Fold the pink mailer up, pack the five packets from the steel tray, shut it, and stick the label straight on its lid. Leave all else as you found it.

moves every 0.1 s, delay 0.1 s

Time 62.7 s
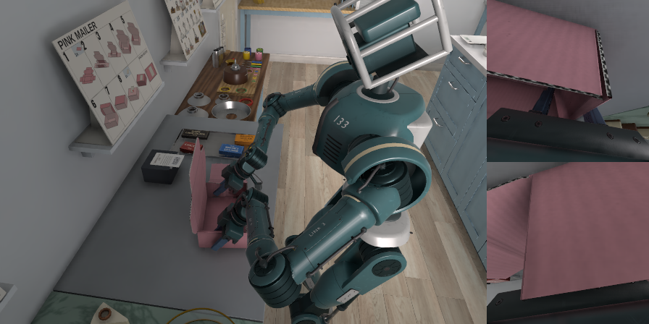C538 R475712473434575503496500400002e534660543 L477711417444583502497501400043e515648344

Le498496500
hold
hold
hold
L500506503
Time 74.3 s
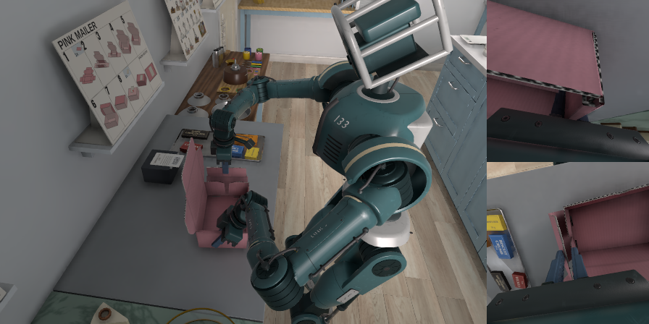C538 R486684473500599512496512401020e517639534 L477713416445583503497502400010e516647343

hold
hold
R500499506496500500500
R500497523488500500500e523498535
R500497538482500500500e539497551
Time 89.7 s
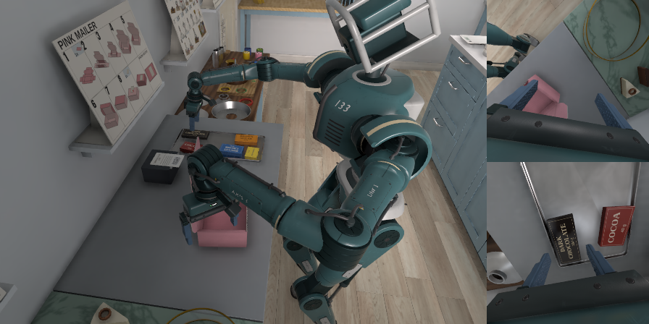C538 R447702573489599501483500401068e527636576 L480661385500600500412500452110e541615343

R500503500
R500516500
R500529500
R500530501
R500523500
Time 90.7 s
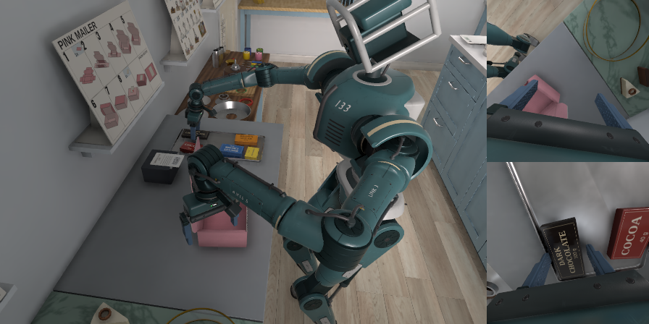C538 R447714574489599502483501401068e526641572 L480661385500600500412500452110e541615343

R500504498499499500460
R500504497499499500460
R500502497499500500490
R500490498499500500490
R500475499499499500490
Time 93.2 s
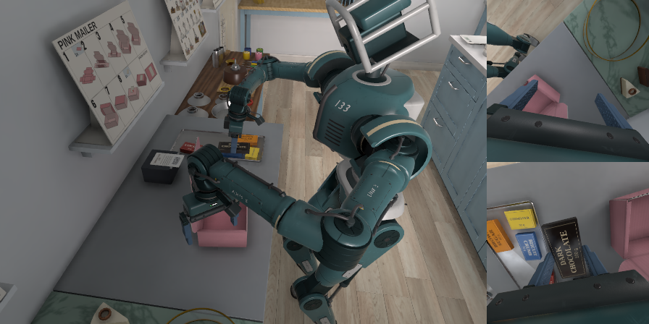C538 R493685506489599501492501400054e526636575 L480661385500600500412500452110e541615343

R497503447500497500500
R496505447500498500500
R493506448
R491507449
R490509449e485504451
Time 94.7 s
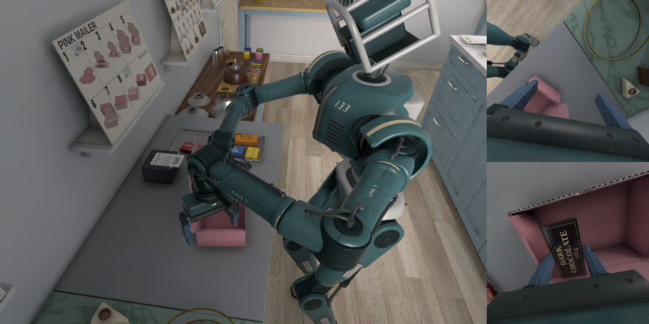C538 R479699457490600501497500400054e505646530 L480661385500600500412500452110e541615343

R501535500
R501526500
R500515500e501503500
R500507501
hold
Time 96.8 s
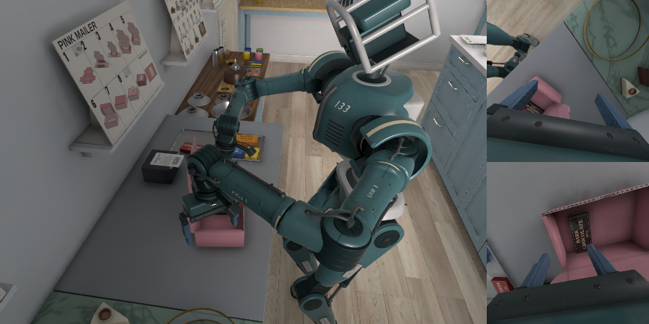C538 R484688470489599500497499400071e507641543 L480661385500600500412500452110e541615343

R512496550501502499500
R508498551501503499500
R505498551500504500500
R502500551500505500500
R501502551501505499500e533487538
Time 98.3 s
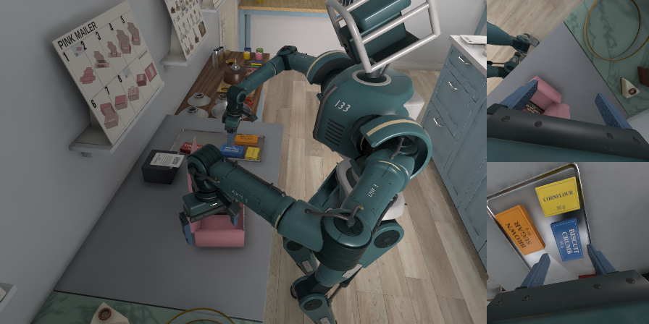C538 R489702543490599502477500403071e550630591 L480661385500600500412500452110e541615343

hold
hold
hold
R500499499
hold
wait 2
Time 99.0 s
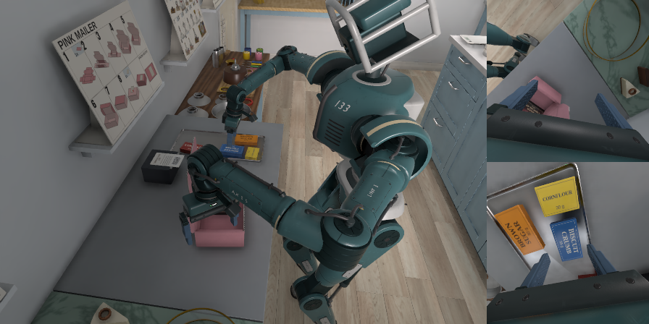C538 R489702543490599502477500403071e550630591 L480661385500600500412500452110e541615343

R501516500
R502531499
R502531499
R501523501
R500512500
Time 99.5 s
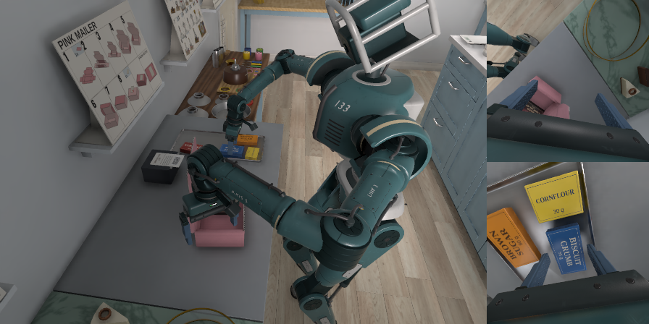C538 R490713542490599502477500403071e548634589 L480661385500600500412500452110e541615343

R500504500
hold
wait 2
R500500500500500500460
R500500500500500500460
R500500500500500500460
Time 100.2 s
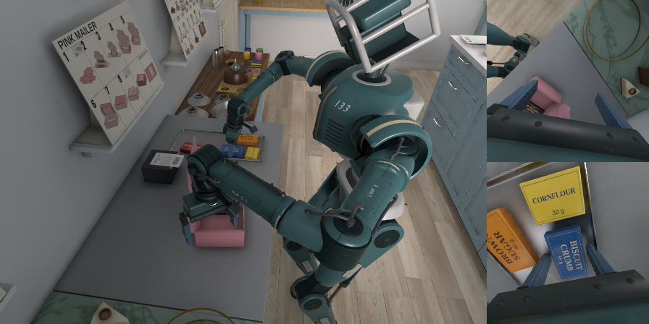C538 R490715543490599502477500403063e548635589 L480661385500600500412500452110e541615343

R500500500500500500460
R500500500500500500490
R500500500500500500490
R500498500500500500490
R500486500500500500490
R499472499
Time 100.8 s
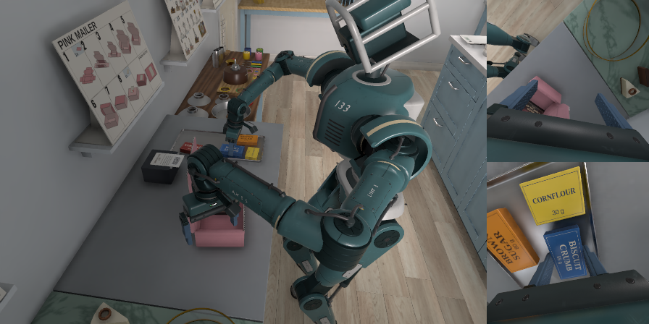C538 R490714543490599502477500403053e548635589 L480661385500600500412500452110e541615343

R500460499
R500452498
R499450493e499486502
R498455485
R497471471501497500500
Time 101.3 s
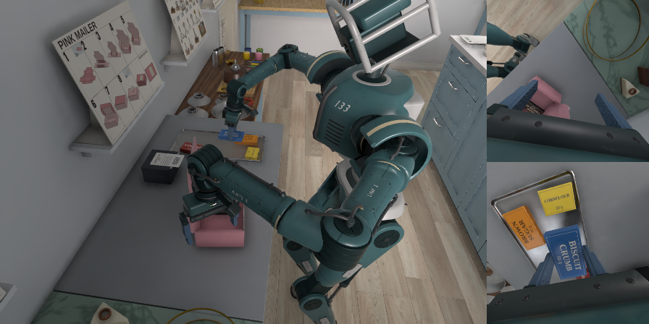C538 R490692541489599502477500403053e550628591 L480661385500600500412500452110e541615343

R496487456500494500500
R495498449500493500500
R496502448500494500500
R497504448500494500500
R498503448500494500500e464510466
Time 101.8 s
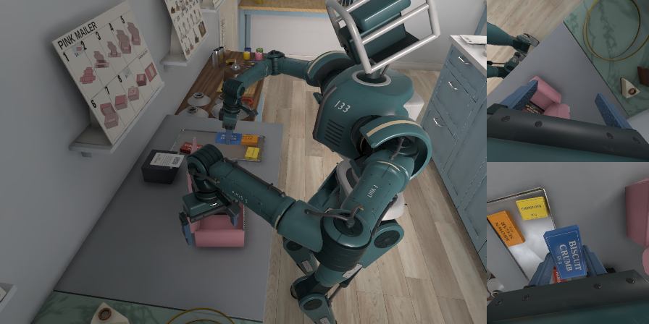C538 R487685518489599502486500401053e533633581 L480661385500600500412500452110e541615343

R498503448499495500500e467508464
R499502448499495500500e470509461
R499502448500495500500e472509459
R498503448500496501500e474507456
R497504448
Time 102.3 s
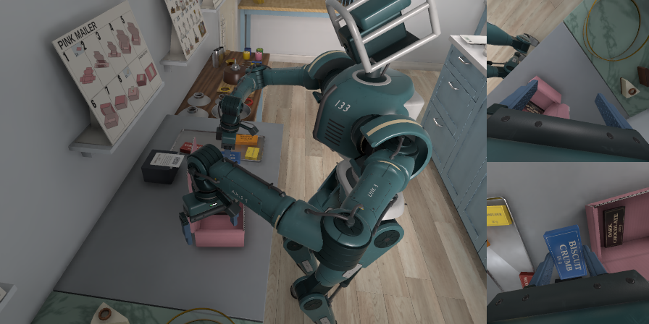C538 R486686489490599501497500400053e514639560 L480661385500600500412500452110e541615343

R496504448
R495504449
R495505449
R495505449
R495505449
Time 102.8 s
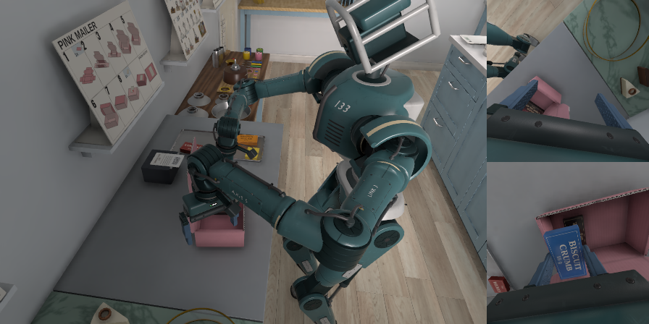C538 R484689460490599501498501400053e504642533 L480661385500600500412500452110e541615343

R494505449e498496450
R494504452
R497502470
R499501491
hold
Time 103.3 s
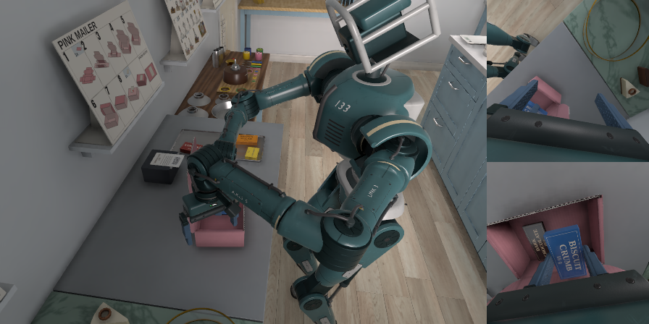C538 R481691435489599501498501400053e503641508 L480661384500600500412500452110e541615343

hold
hold
hold
R500500501
hold
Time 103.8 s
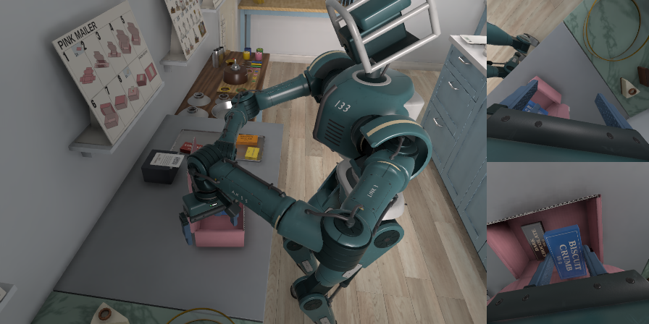C538 R481691435489599500498500400053e503641509 L480661385500600500412500452110e541615343

hold
hold
R501521500
R502542499
R501549499
R500544499
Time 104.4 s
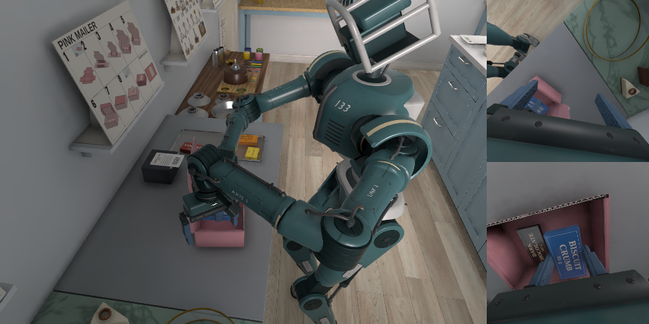C538 R481700435490599500498500400053e505646508 L480661385500600500412500452110e541615343

R501532500
R501519500e502505499
R500508500
hold
hold
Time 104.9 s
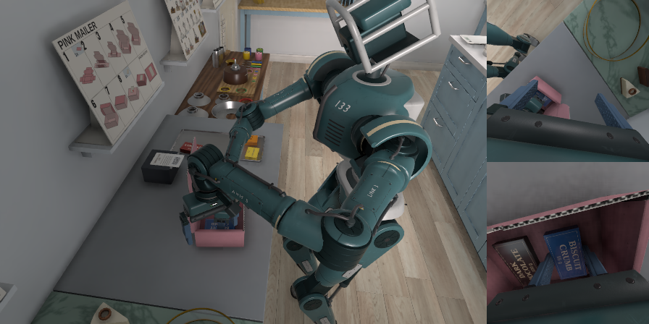C538 R481715435489599500498500400053e508652507 L481661385500600500412500452110e541615343

R500503501500500500515
hold
R499502500
hold
R500497500
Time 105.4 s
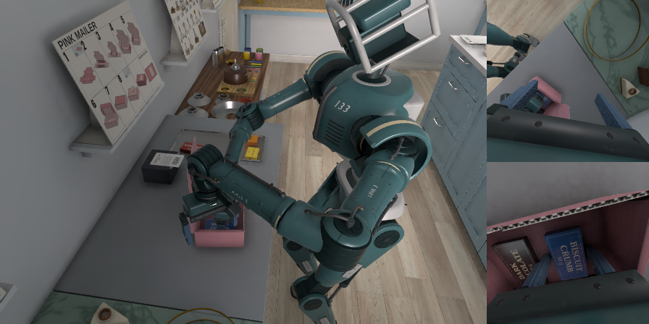C538 R481716435490599500498500400068e508652507 L480661385500600500412500452110e541615343

R500478500
R500456500
R501448505
R502452514
R506465529e492484529
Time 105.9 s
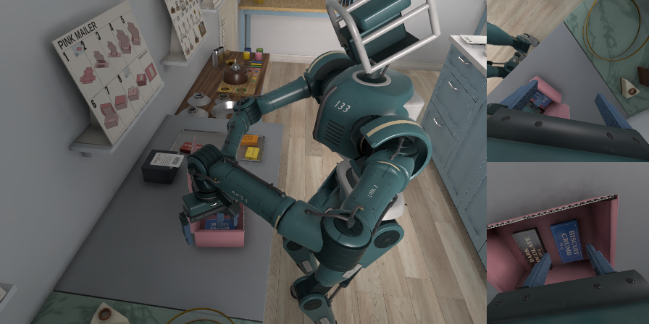C538 R482700436489599500498500400068e505646510 L480661385500600500412500452110e541615343

R510479542
R512489550
R512495552
R512496553
R513497553
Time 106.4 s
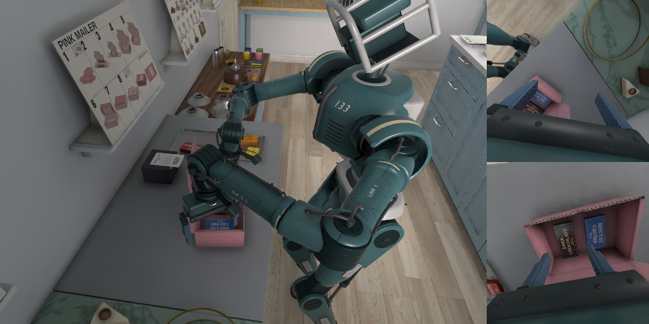C538 R487688458489599499499499400068e504642532 L480661385500600500412500452110e541615343

R512497553
R510497553
R507498553501501499500e524491550
R504499554501502499500e528488549
R502499554501502499500
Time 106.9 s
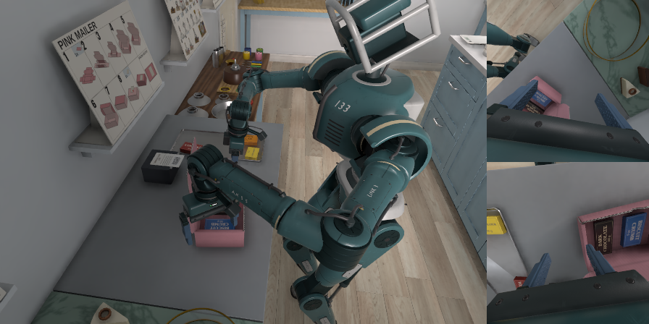C538 R493686487489599500498500400068e515640560 L480661385500600500412500452110e541615343

R503499553500503499500
R504501553500503500500
R506503553500502500500
R509506552500502500500
R510507551501503500500
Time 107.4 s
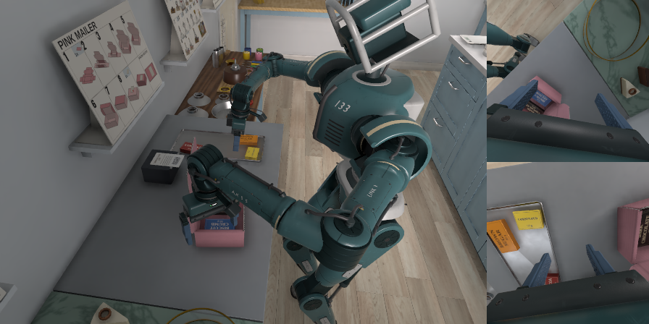C538 R495686517489599500493499400068e536633583 L480661385500600500412500452110e541615343

R511508551
R512509551500502499500
R512513550500502499500
R511519548500502500500
R510525545
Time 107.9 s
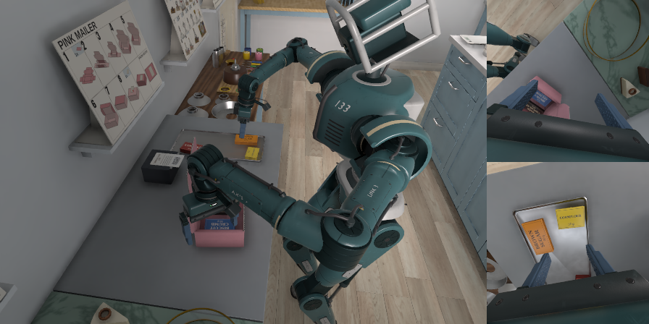C538 R502692545490599501489500401068e561622595 L480661385500600500412500452110e541615343

R509527540
R505518523
R502506507
hold
hold
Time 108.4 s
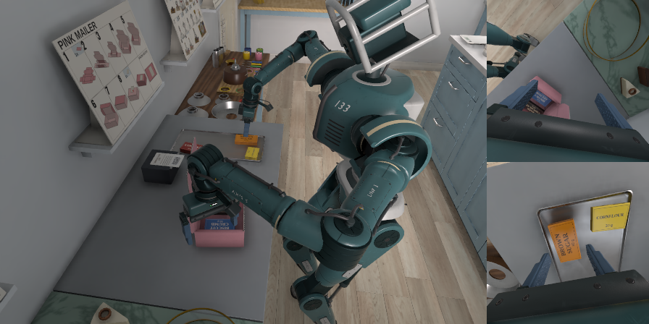C538 R505702561489599501488500401068e570617596 L480661385500600500412500452110e541615343

hold
hold
hold
R499500499
hold
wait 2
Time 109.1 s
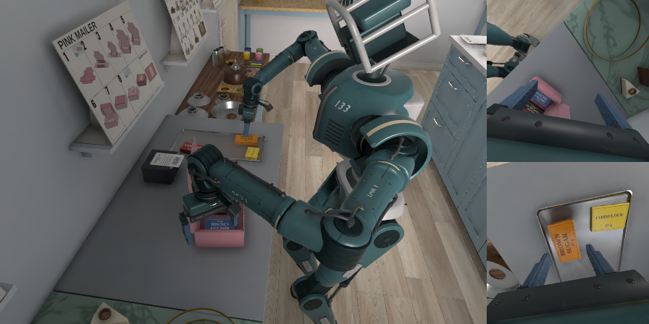C538 R505702561490599501488500401068e570617596 L480661385500600500412500452110e541615343

R501515501
R501530501
R500531500
R500523500
R500512500
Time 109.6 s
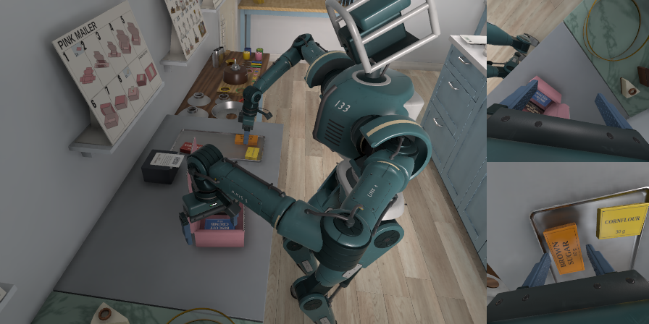C538 R505713561490599501488500401068e567620596 L480661385500600500412500452110e541615343

hold
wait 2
R500500500500500500460
R500500500500500500460
R500500500500500500460
R500500500500500500460
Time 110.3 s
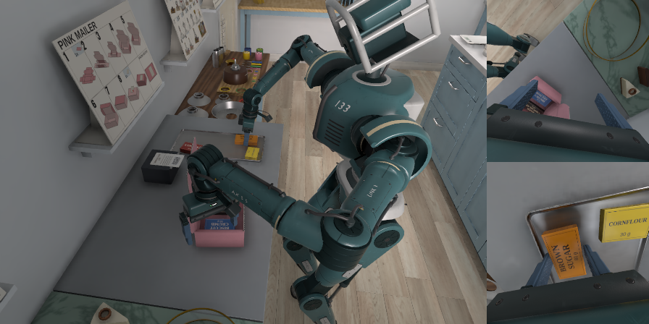C538 R505715562490599501488500401055e566621596 L480661385500600500412500452110e541615343

R500500500500500500490
R500500500500500500490
R500493500500500500490
R500480501
R500465502
R500454502
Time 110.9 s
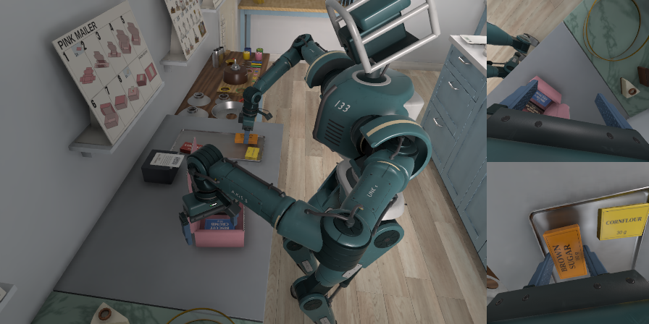C538 R505711562490599501488500401054e567620596 L480661385500600500412500452110e541615343

R499450497
R497451490
R495462478500499500500
R491479463
R488493452500498500500
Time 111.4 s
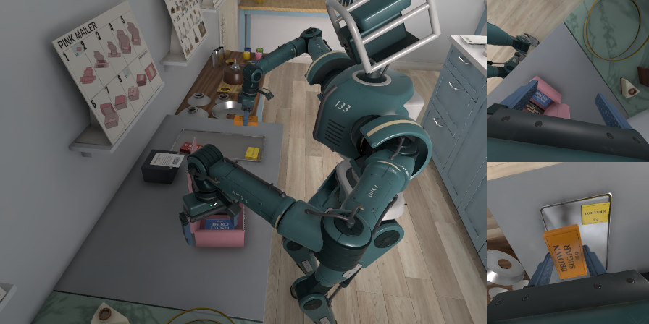C538 R504686557489599501489500401054e572615596 L480661385500600500412500452110e541615343

R488499449e454525491
R488502449500498500500
R488502449500498500500
R489503449
R490502448499498500500
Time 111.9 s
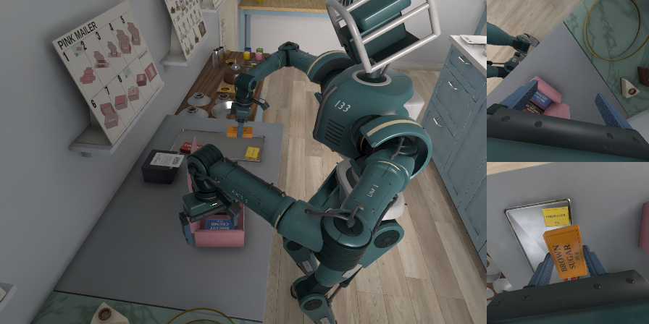C538 R498684530490599501492500400054e547628590 L480661385500600500412500452110e541615343

R492502448
R494502448500498501500e458514464
R496502448500497501500
R498502447500497500500
R498503448500498500500
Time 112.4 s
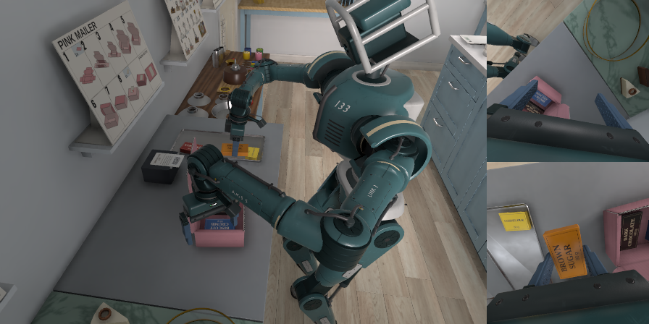C538 R493686501489599501496500400054e523638571 L480661385500600500412500452110e541615343

R495504449499498500500
R490505449
R486507450
R483509451e484503452
R482509451e487500452
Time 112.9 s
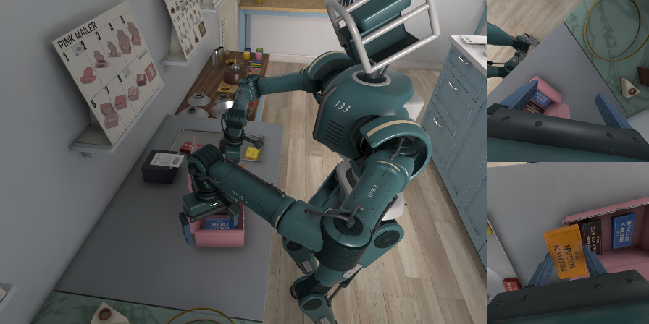C538 R489688472490600500499500400054e508644545 L480661385500600500412500452110e541615343

R486506463
R493503483
hold
hold
hold
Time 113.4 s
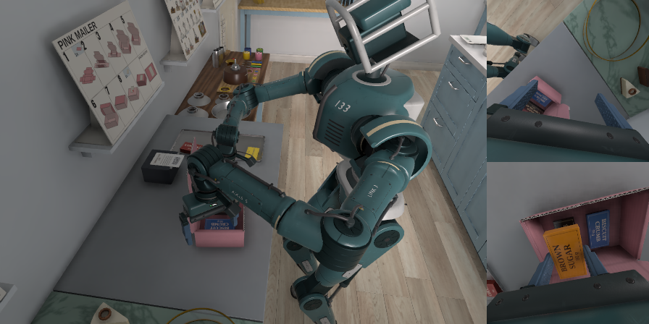C538 R483691457490599500499500400054e504644530 L480661385500600500412500452110e541615343

hold
R494516500
R489533499
R493539499
R498536500
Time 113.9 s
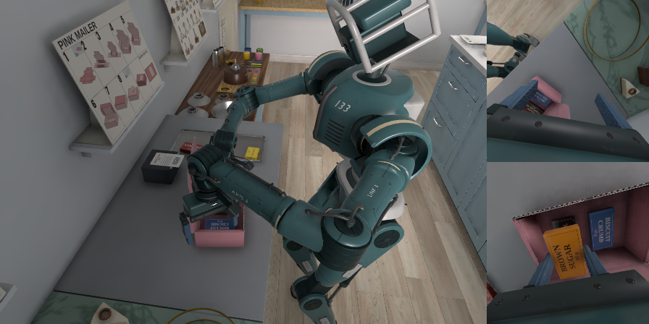C538 R481699457490599500499500400054e505647530 L480661385500600500412500452110e541615343

R500527500
R500516500
R500506500
hold
R500500500
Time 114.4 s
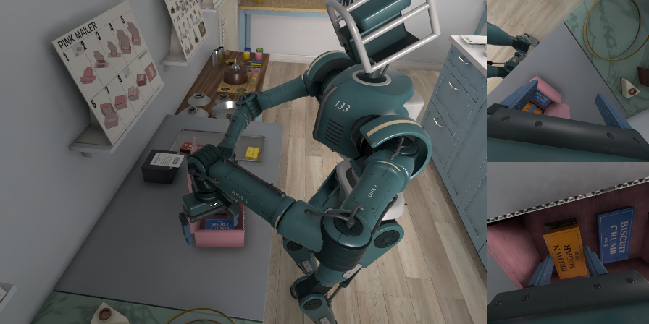C538 R480711457490599500499500400054e508653529 L480661385500600500412500452110e541615343

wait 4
R501500501
hold
hold
hold
R500500500501500500514
hold
hold
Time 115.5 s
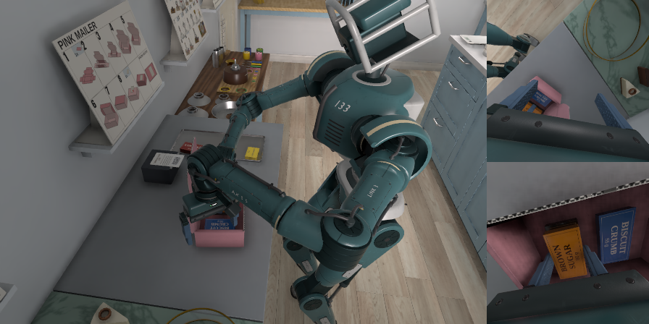C538 R480711457490599500499500400057e508653529 L480661385500600500412500452110e541615343

hold
R500488500e496491502
R500466500
R501453506
R504454517
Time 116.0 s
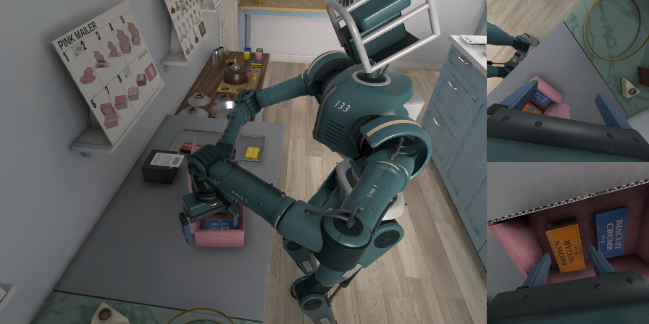C538 R480704457489599500499500400068e506649529 L480661385500600500412500452110e541615343

R508465531
R511479543
R511489550
R511494552500501500500e519493551
R508496553500503500500e522491548
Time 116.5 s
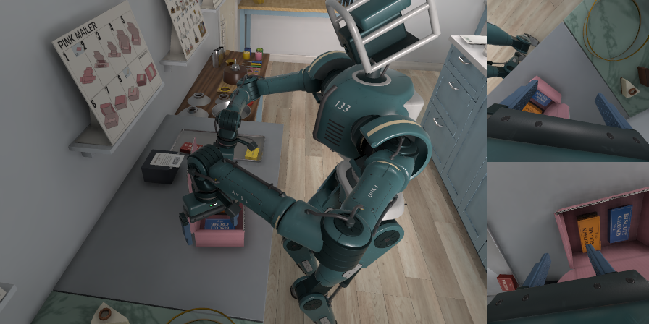C538 R485687475489599500499500400068e509642548 L480661385500600500412500452110e541615343

R505497553500506499500e526491546
R501498553500508499500
R496499553501509499500
R488502551501509499500
R477504546500508500500
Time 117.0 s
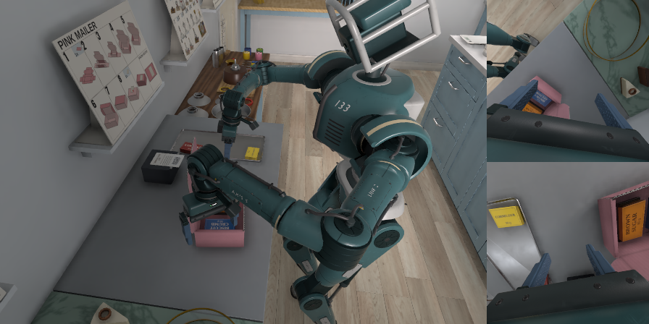C538 R487686505490599501487500401068e524637572 L480661385500600500412500452110e541615343

R468505541500508500500
R462506536500507500500
R460507534501507500500
R459508534501507501500
R459510533500506501500
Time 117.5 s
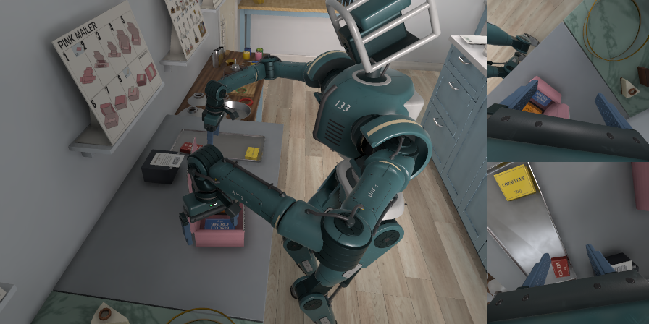C538 R469689527491600503473500404068e529636578 L480661385500600500412500452110e541615343

R460515531500505501500
R462522529501503500500e486503486
R464528527
R474523520
R489512509
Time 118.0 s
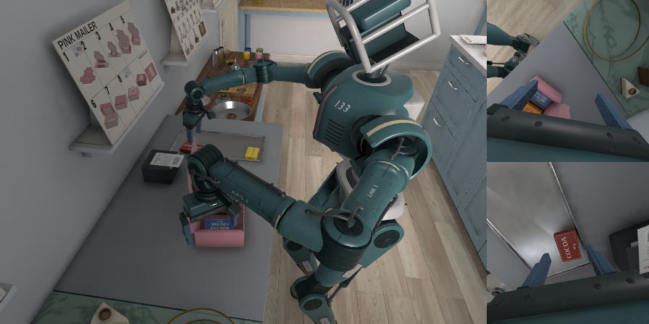C538 R448699545491600503465500406068e523638571 L480661385500600500412500452110e541615343

R497503501
hold
hold
hold
R495516501
